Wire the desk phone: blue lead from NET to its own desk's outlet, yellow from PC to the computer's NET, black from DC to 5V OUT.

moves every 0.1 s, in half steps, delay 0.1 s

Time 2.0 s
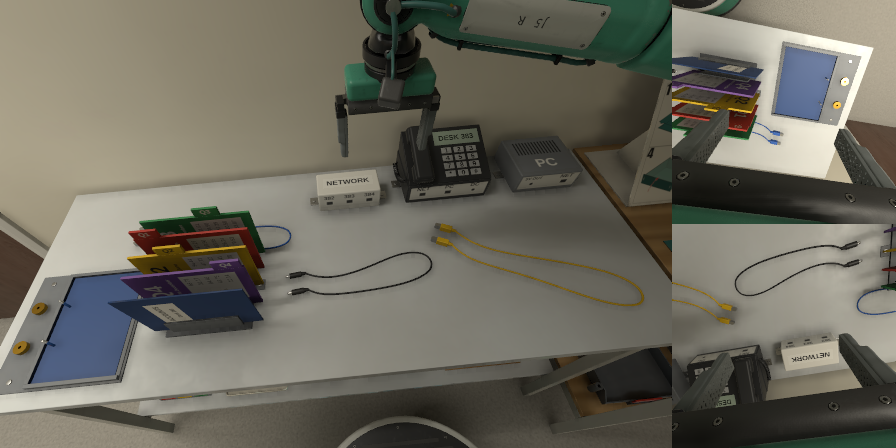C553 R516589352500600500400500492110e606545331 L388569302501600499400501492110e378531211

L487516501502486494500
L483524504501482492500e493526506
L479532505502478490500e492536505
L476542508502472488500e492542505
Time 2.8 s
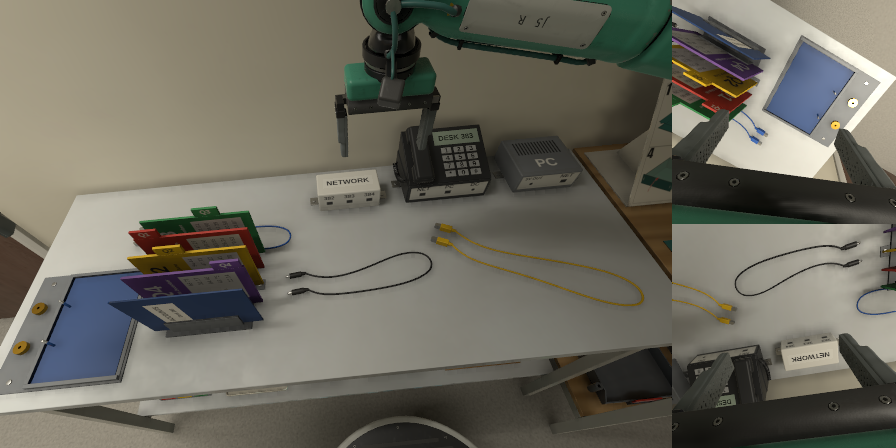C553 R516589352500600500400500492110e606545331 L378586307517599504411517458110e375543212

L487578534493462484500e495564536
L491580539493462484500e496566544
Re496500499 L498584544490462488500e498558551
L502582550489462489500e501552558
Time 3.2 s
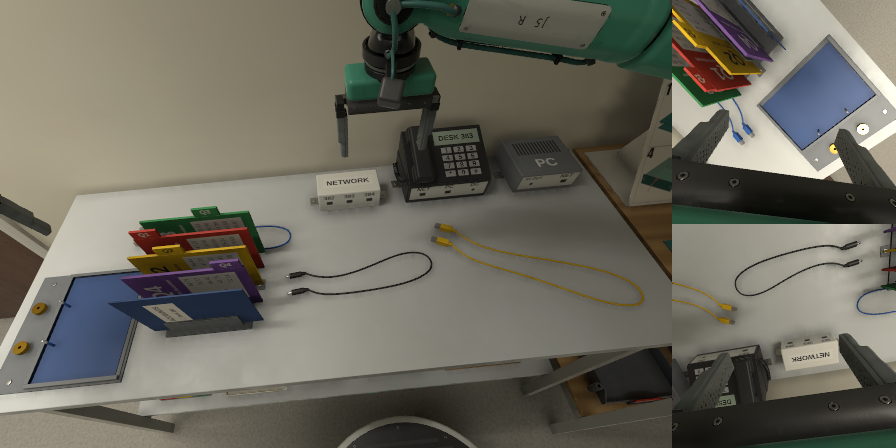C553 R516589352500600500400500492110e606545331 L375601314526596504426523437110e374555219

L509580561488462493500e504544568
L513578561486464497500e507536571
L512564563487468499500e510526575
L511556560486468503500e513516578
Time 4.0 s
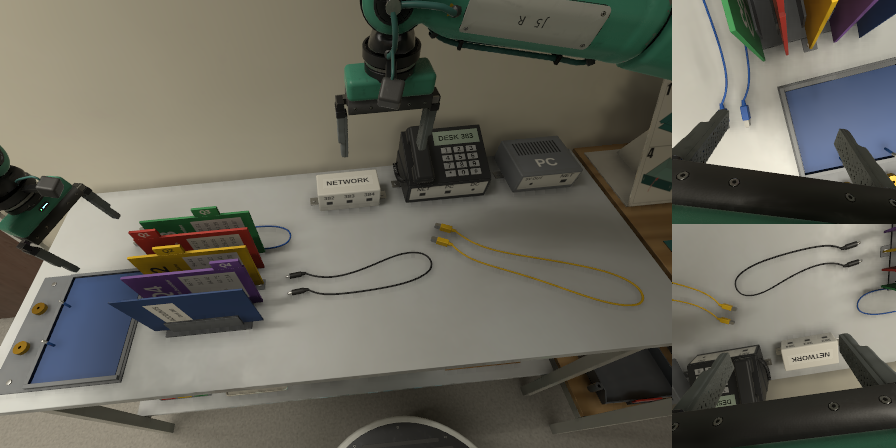C553 R516589352500600500400500492110e606545331 L378630339527596500467509406110e378565247

L490502550495476518500e520478565
L487492546495478518500e522474560
L482486540497480518500e521472551
L482482536500482517500e519476546
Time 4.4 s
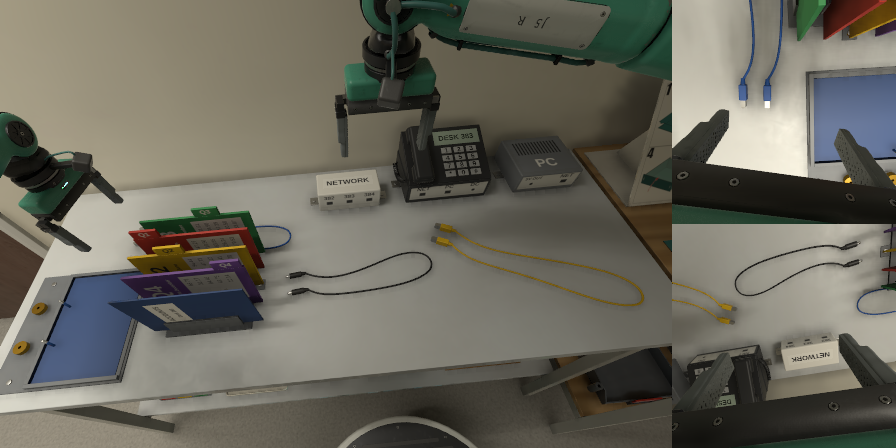C553 R516589352500600500400500492110e606545331 L375631352513599498487500401110e382560260

L482478530501484515500e517478539
Re496502500 L483478523501488513500e516480532
L487480518502490511500e513484527
L491484512501492509500e511492521
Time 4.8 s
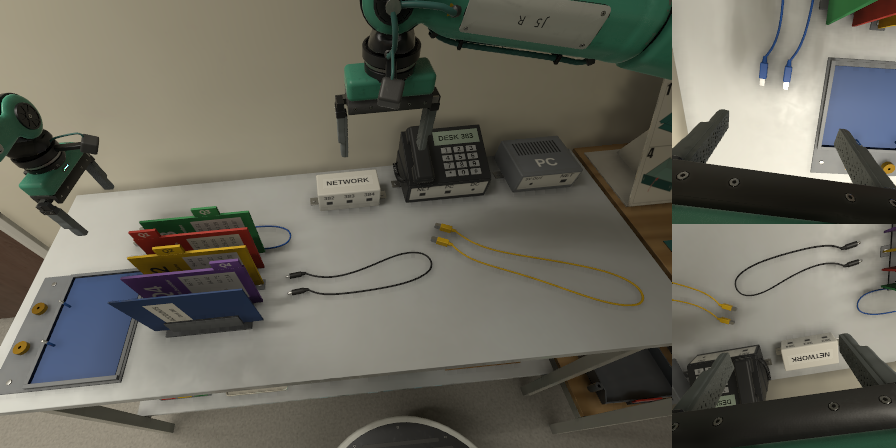C553 R516589352500600500400500492110e606545331 L371627359503600500497500400110e385555267

L496488505e509496516
Le506496511
hold
hold
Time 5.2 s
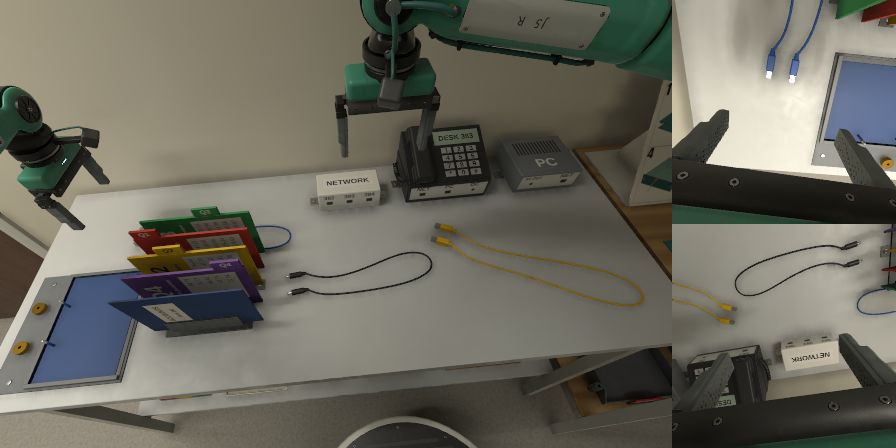C553 R516589352500600500400500492110e606545331 L370626360500600500500500400110e386553269

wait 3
L504496495
L504494495
hold
hold
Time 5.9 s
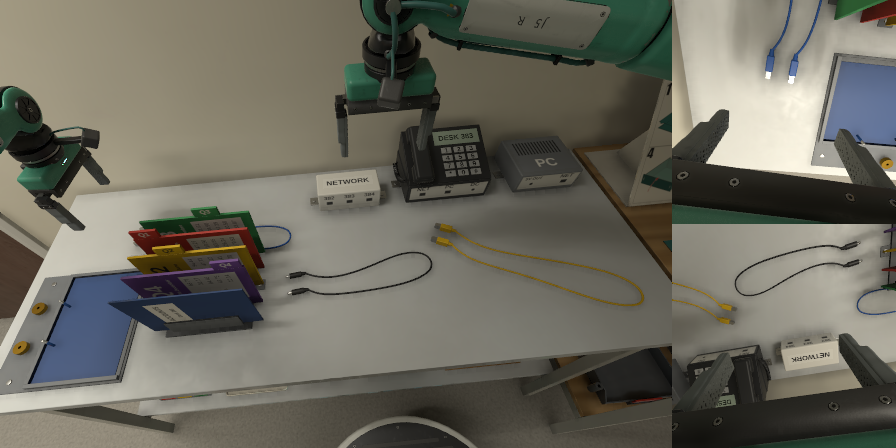C553 R516589352500600500400500492110e606545331 L370626360500600500500500400110e386553269

hold
R530496488503502510460 L515518512502500501460
R561494476505504519460 L527542525502500501460
R591496469509506531460 L535566531500500500460
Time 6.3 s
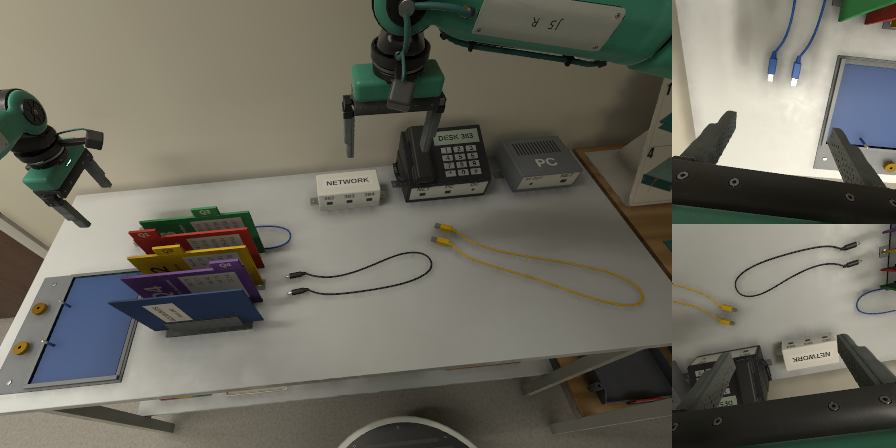C553 R519589351496600501400496492096e609545331 L371629362500600500500500400085e386553270

R605504461511506538460 L532580529500500500460
R606522459511506538466 L522572521502502501470
R600542461511506538500 L513548511
R591558464514506537500 L505522504
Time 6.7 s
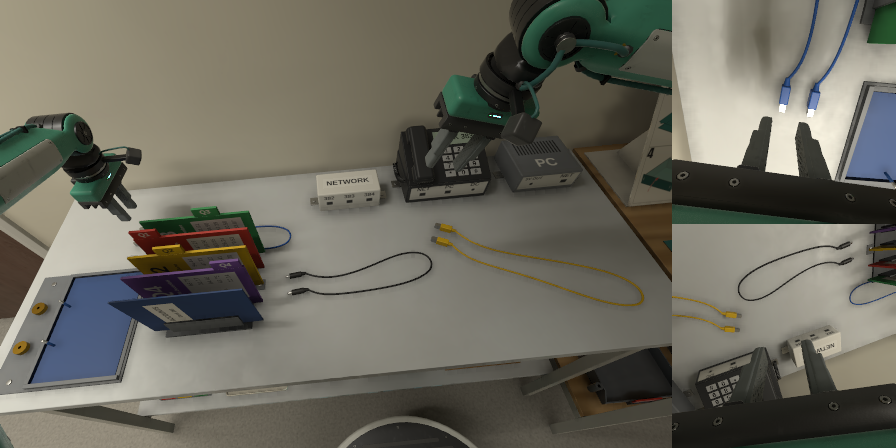C553 R541592343470595510405470495036e642554322 L377644367500600500499500400026e391561278

R583562468512506535500
R563550475509504527500
R542534484506502517500e561520436
R521516491501502509500 L501500498
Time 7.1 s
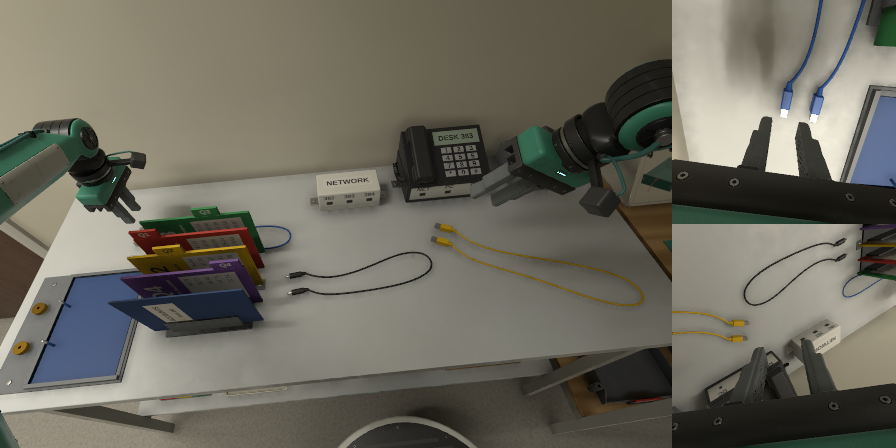C553 R556604337450584519414450495036e670567301 L377646368500600501499501400026e392562279

hold
R501500498500500500500
hold
hold
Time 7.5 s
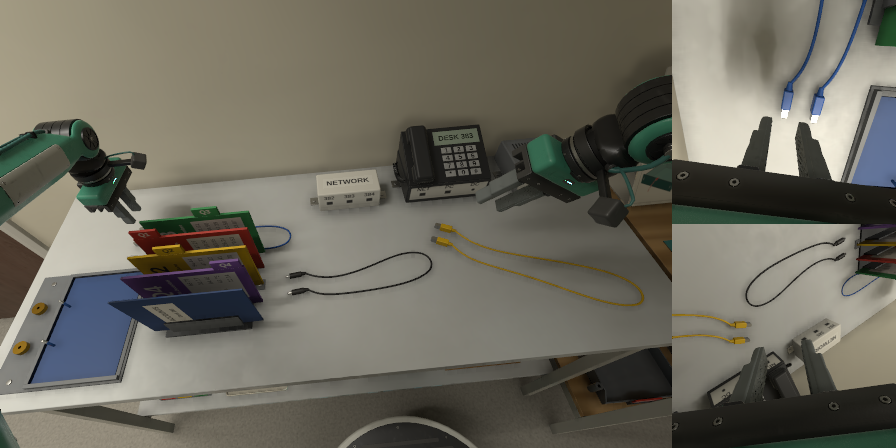C553 R558605337448583520415448496036e674568296 L377646368500600501499501400026e392562279

hold
hold
R501498498
L498496499
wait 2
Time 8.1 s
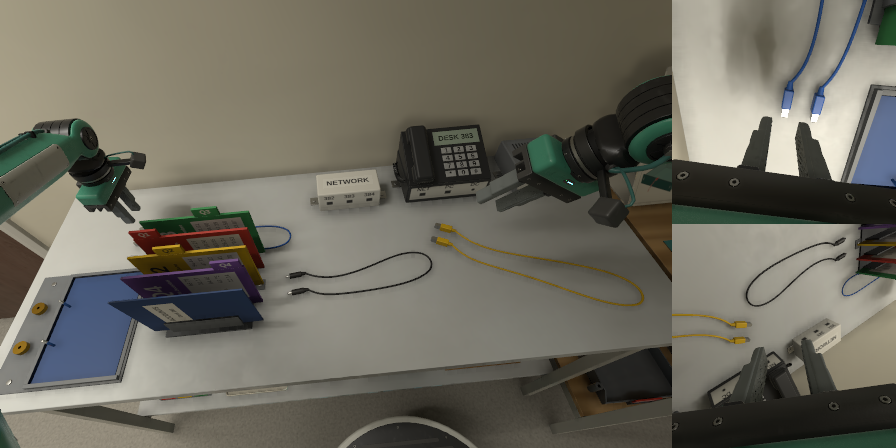C553 R558605337448583520415448496036e674568296 L377646368500600501499501400026e392562279

L503498497
hold
L497512497
L488538498
L485554499499500502500e522528526
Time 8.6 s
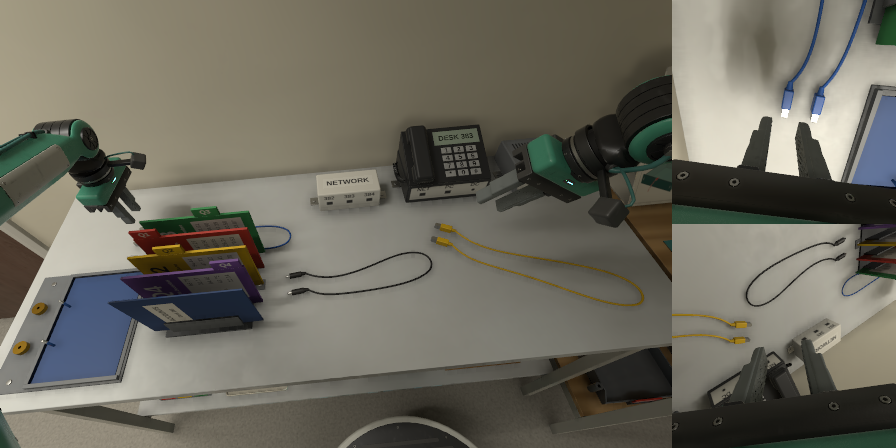C553 R558605337448583520415448496036e674568296 L377647368500600501499501400026e392563279

L489554500
L494540500
L499528497
L501514498
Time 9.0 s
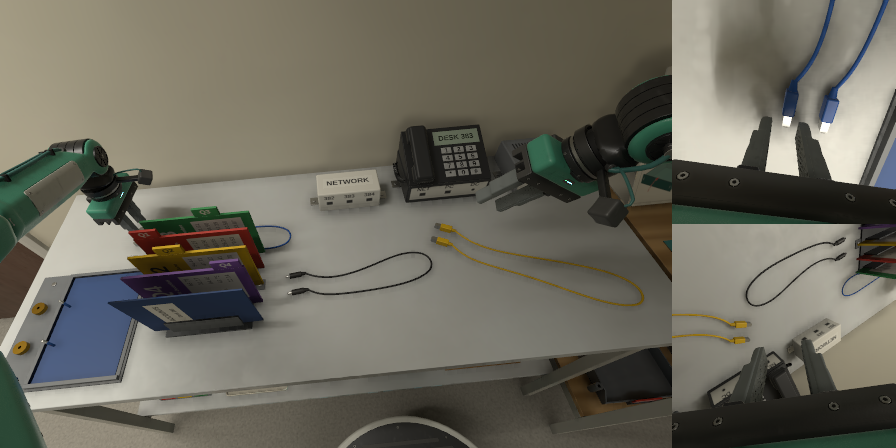C553 R558605337448583520415448496036e674568296 L374659368500600500499500400026e396569283

hold
hold
L503496499500500500475
hold
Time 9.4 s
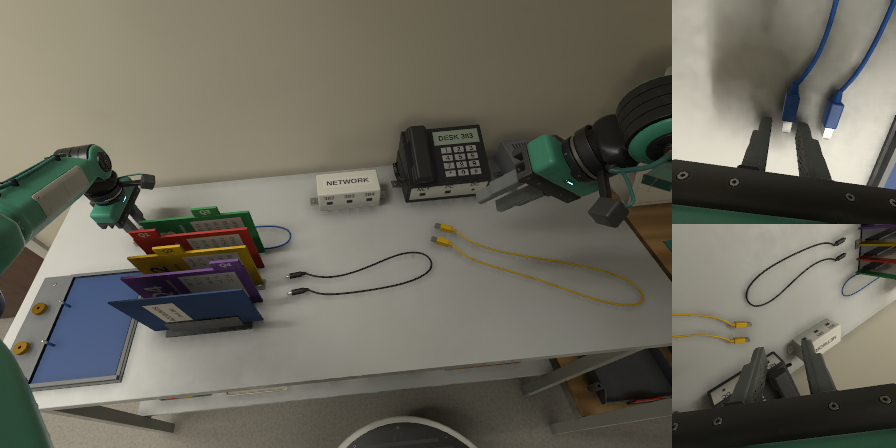C553 R558605337448583520415448496036e674568296 L374661368500600500499500400026e397570284

hold
hold
hold
hold
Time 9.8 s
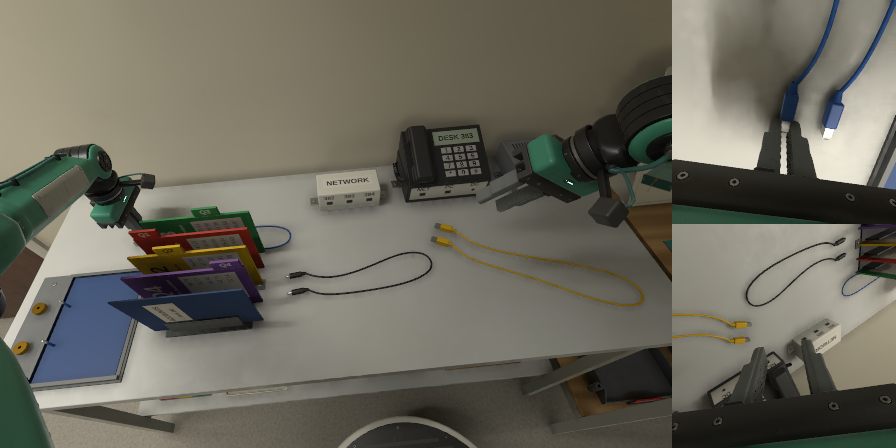C553 R558605337448583520415448496036e674568296 L374661368500600500499500400007e397570284

L503466497
L513434499
L552428509
L593442519e504462512
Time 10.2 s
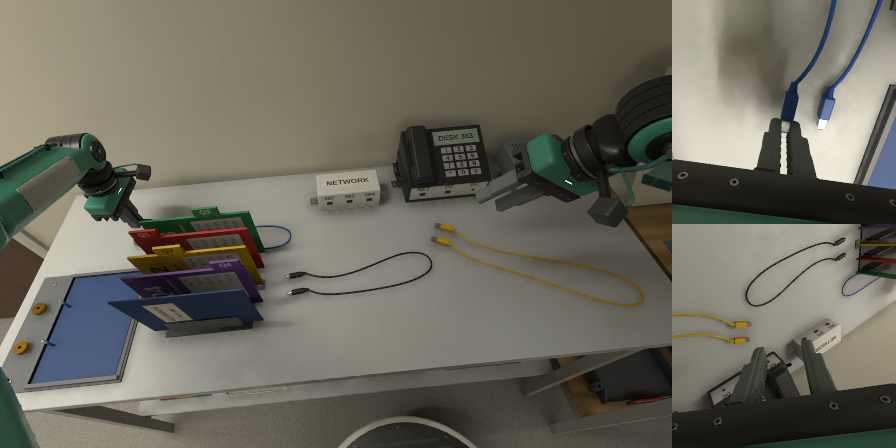C553 R558605337448583520415448496036e674568296 L375654368499600500499500400007e395567282

L617456524
L624464522
L630474520501506496500
L628478517505510493500e519488522
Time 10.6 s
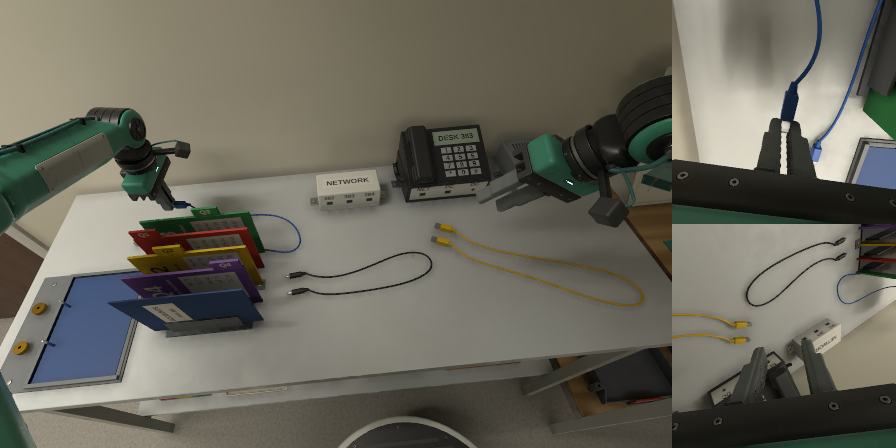C553 R558605337448583520415448496036e674568296 L401644374499600500499500400007e396560284

L630484513507514492500e520490525
L633488510507516492500e523496528
L633488510507516492500e527502530
L631488510507516492500e533500536
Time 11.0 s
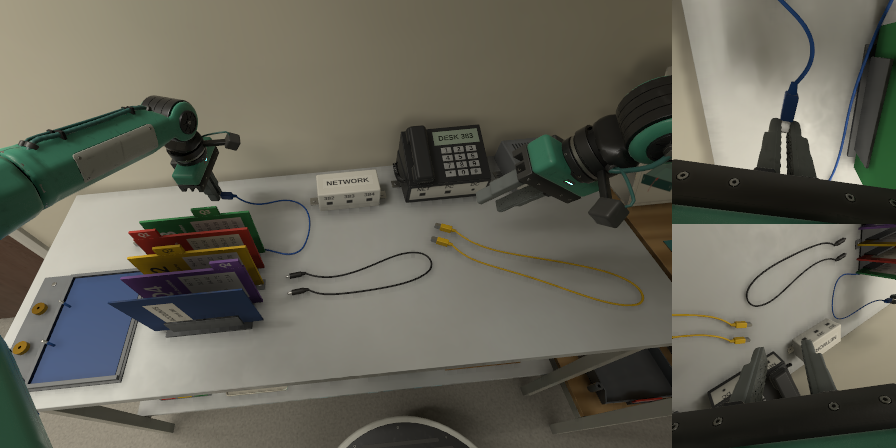C553 R558605337448583520415448496036e674568296 L426641377504600504490505401007e399557288

L631490505507516494500e537498538
L629492498507516494500e535502533
L631492488507518492500e532504529
L628494478511522489500e526504523
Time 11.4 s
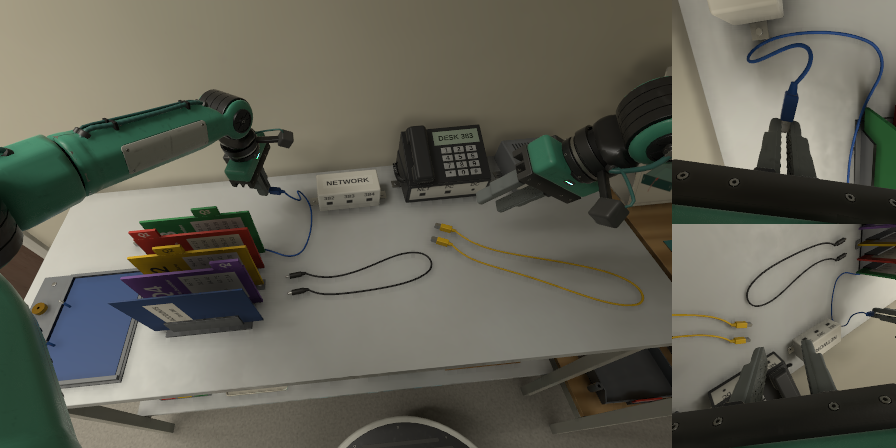C553 R558605337448583520415448496036e674568296 L454640378509599509478510403007e406557295

L625498471516534485500e515514512
L622498461521548478500e502522501
L617502451525556475500e494528493
R497500497 L616502444525556475500e496532494
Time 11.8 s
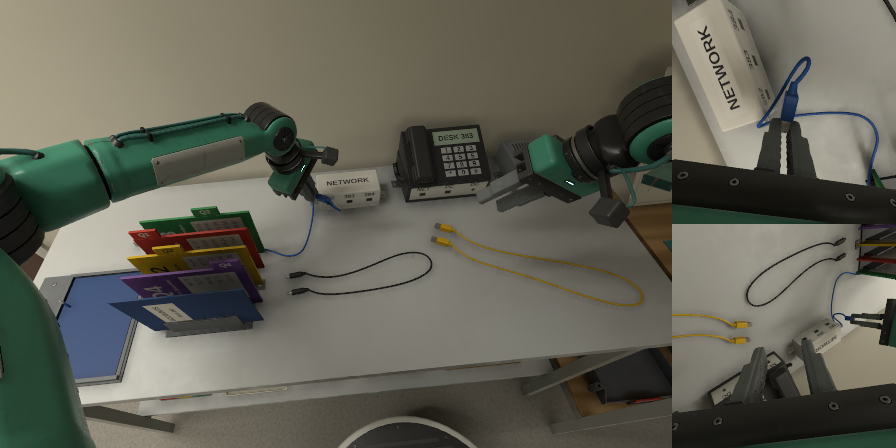C553 R558605337448583520415448496036e674568296 L484639372525595517453527416007e409559297

R484518485502500507500 L614502437525556475500e498536495
R469542475505502515500 L613504428525556475500e506542500
R462570470507504522500 L611504427525556475500e508544501
R458588471509504527500 L610502426524556477500e517546506
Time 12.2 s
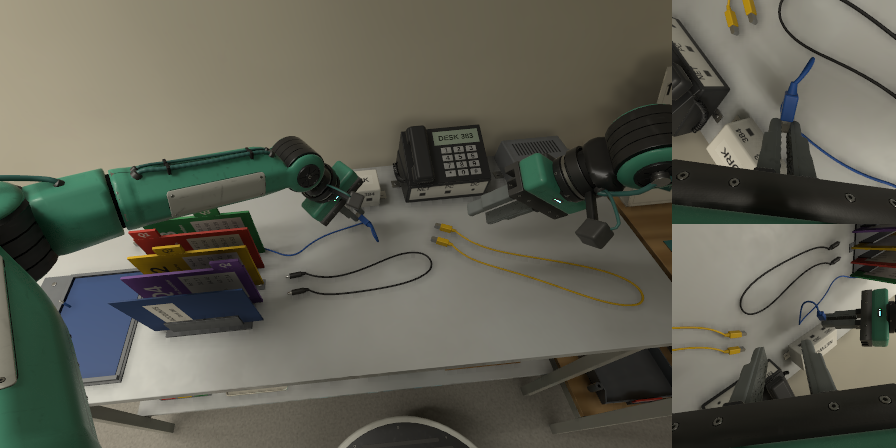C553 R554611334442579522419442495036e674571296 L509640358549585518431551448007e408566297

R457596477508504524500 L607502428524554477500e524544511
R456590485507504520500 L599502433523550479500
R458566499504502512500 L573502449517538483500
R466540506 L545500466511524489500
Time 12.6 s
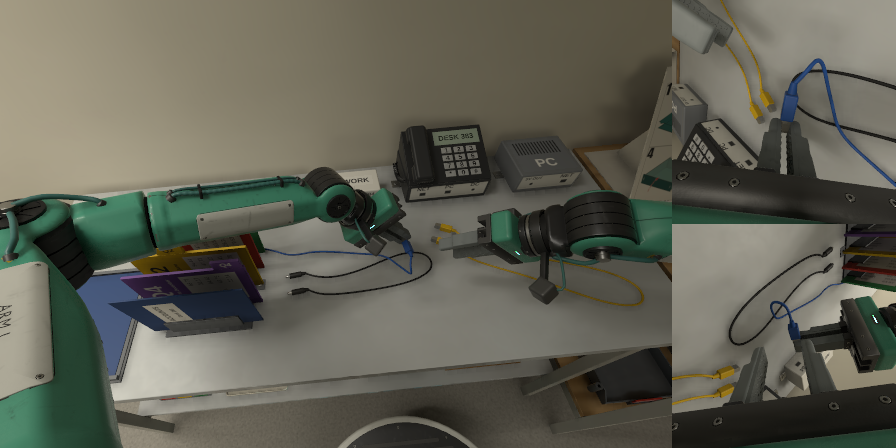C553 R544631330431567528429430494036e672587292 L531641344567574509428568486007e413575299

R481518505 L519498484
L505498493501504498500
L501498496
hold
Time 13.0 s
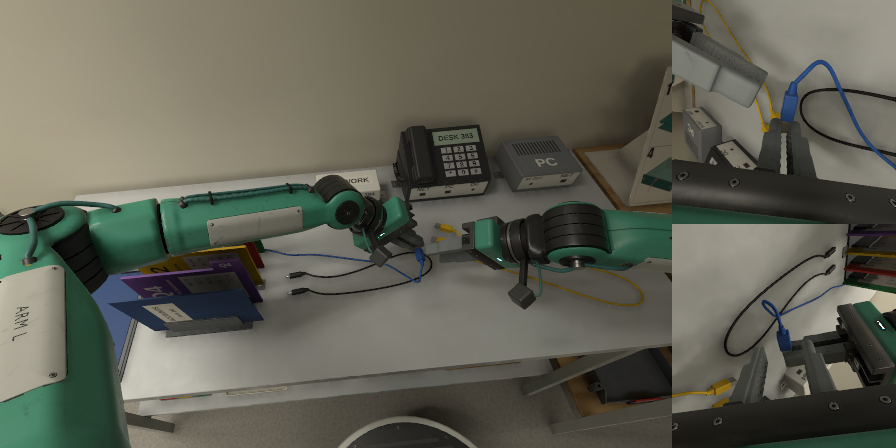C553 R541635331431566528430429494036e669592293 L535641341570571506429571494007e415578299

R498498499
hold
L498500499
L496500499
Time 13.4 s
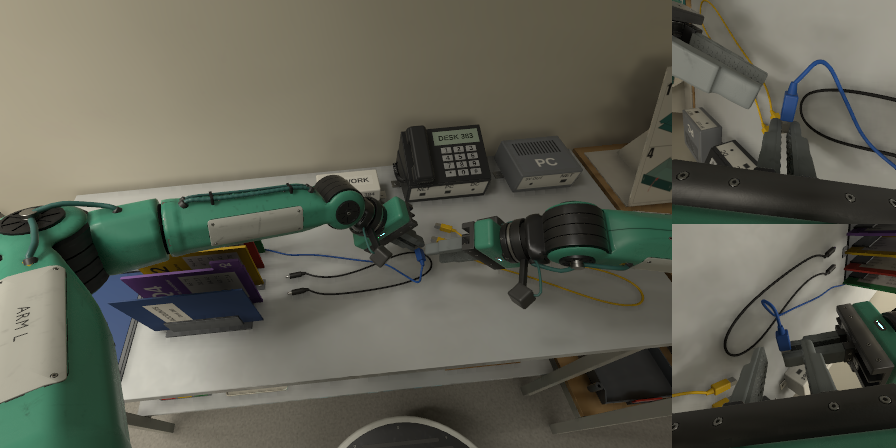C553 R541635331431566528430429494036e669592293 L535641341570571506429571494007e415578299

hold
hold
hold
R489512502502502501500
R476524506
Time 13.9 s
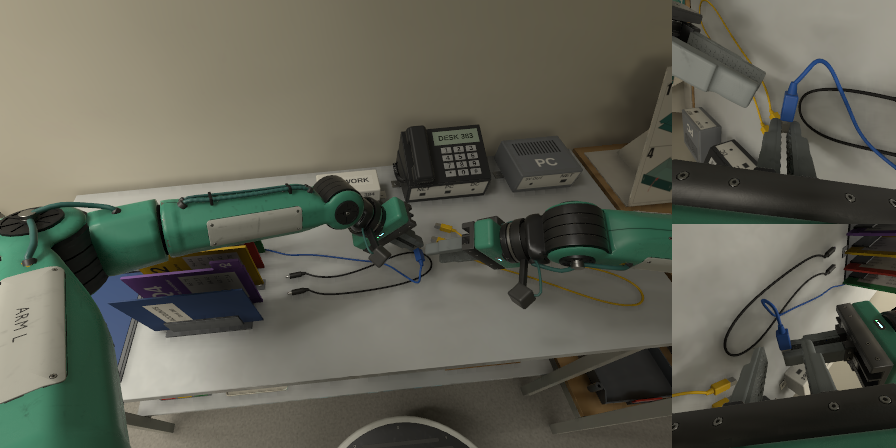C553 R541635331431566528430429494036e669592293 L535642341570571506429571494007e415579299

R470528506
R476522508
R481516504 L501498498
R489508500
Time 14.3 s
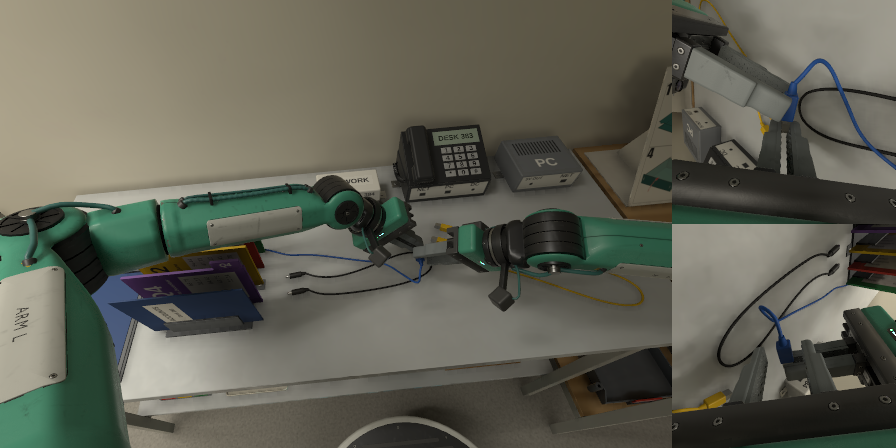C553 R536640333431566529430429494036e664597296 L535642341570571506429571494007e415579299

R494502498
hold
hold
R500498500501500498464
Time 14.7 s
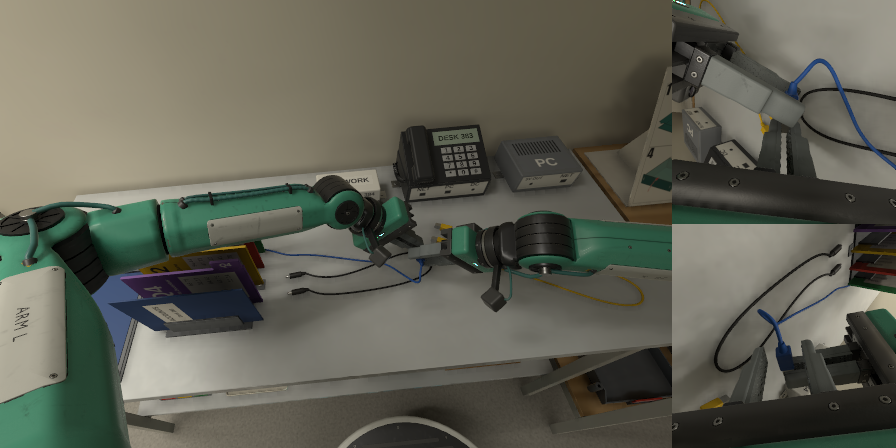C553 R534641333431566529430429494036e662599296 L535642341570571506429571494007e415579299

hold
R501498498500500500500
hold
hold
hold
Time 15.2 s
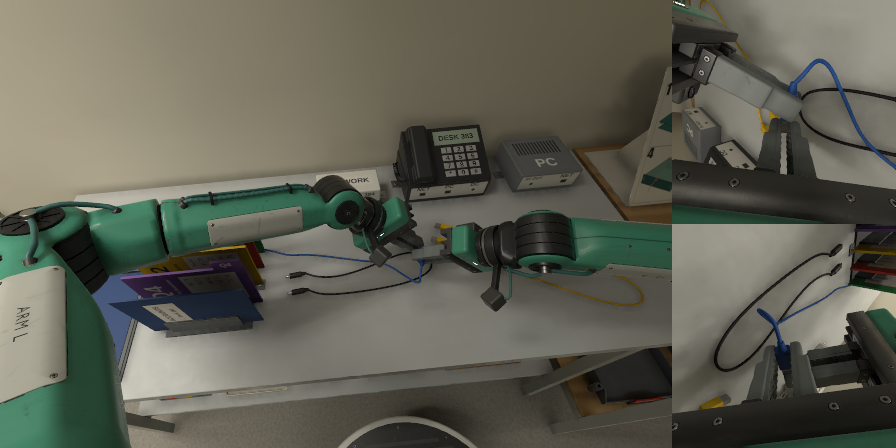C553 R534641334431566529430429494014e662598296 L535642341570571506429570494007e415579299

L498498499500500500519
hold
hold
R499498497
L489486496
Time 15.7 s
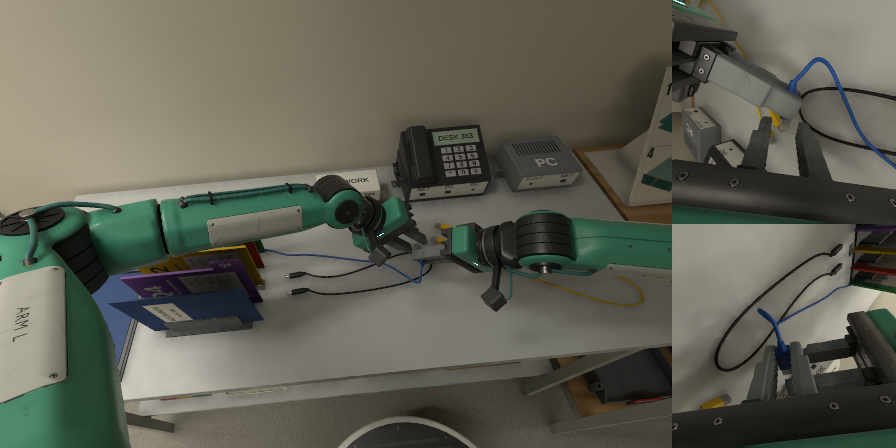C553 R534641334431566529430429494014e662598296 L535642341570571506429570494026e415579299

L468466494
L448454495499490504500
L438460495496476511500
R505502508501500492500 L438472495491462518500e472442485
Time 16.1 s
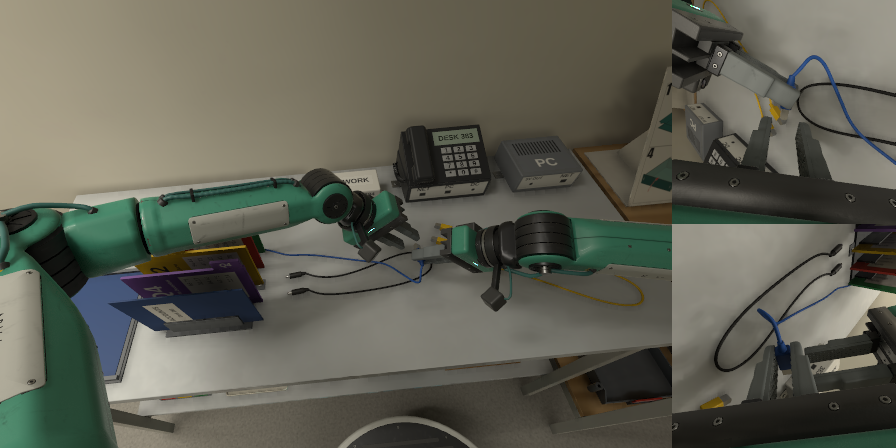C553 R534641334431566529430429494014e662598296 L530637341570571506429570493026e409575296

R515510529503500475500 L443486497486452525500e483448494
R525520552504500456500 L447492499486446527500e494460500
R531524570504500444500 L444496500487442527500
R538524581505500436500 L442496499485442528500
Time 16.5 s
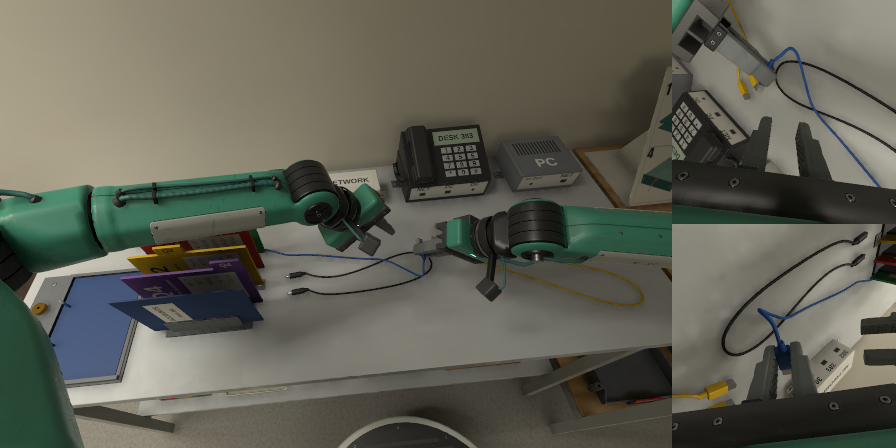C553 R537644339443576530419442493014e658595302 L516632341551583521426556462026e404564293

R539524582505500431500 L444496496484444526500
R537522576505500438500 L445494494481444523500
R529520569506500451500 L446494490476444519500e507478509
R520518559504500467500e445480532 L449494489473444513500e505480508
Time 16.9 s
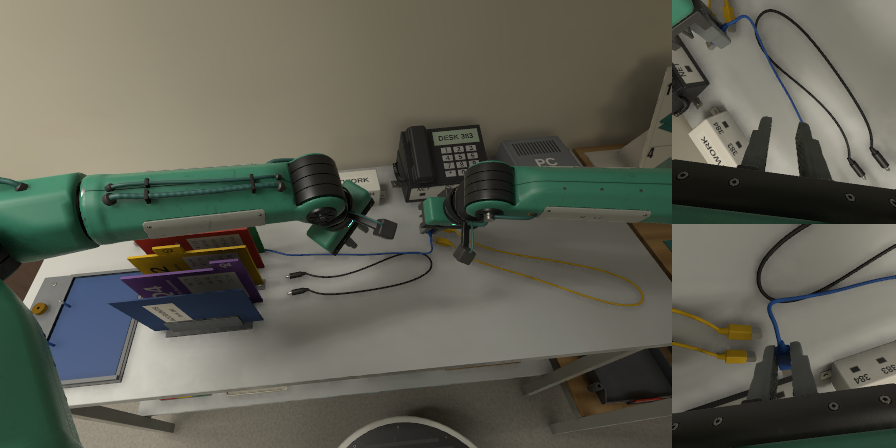C553 R545649357483593533402485491014e643586316 L504631340524593527441536427026e405560294

R509518550e463488518 L450494490472444511500e503486503
R499512536501500496500e478500507 L450492490472444511500e501488503
R498512516 L451496488472446511500e501492503
R500502506 L459494489475454510500
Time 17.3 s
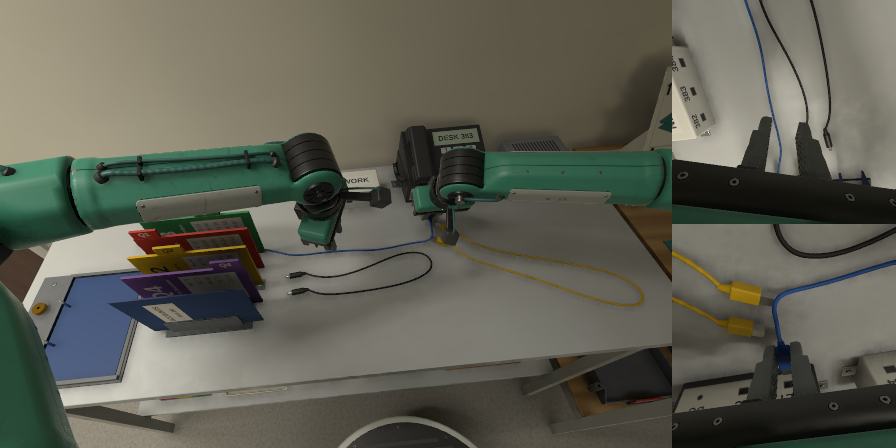C553 R547654368497594534400500491014e635584320 L492630338507599513475514404026e405556294

L471496491483468506500
L484496496492482505500
L494496498497492503500
hold
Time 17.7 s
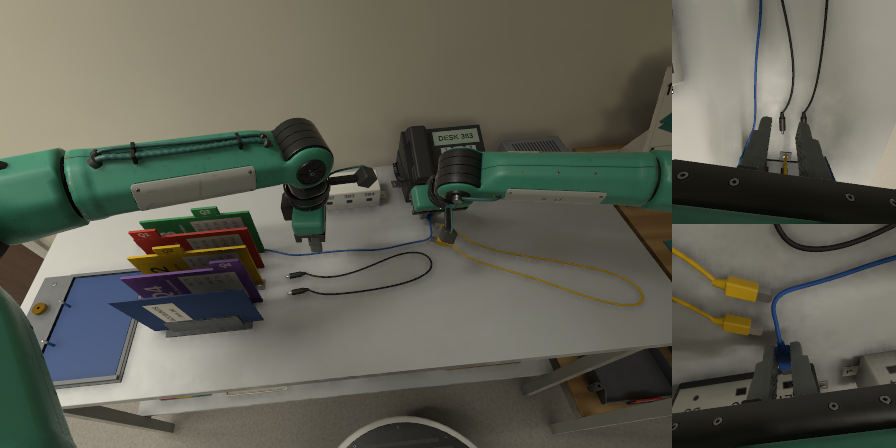C553 R547654369497594534400500491014e635584321 L486630337500600501500501400026e405555294

L501498498
hold
R500500504
R502500518
R503502527
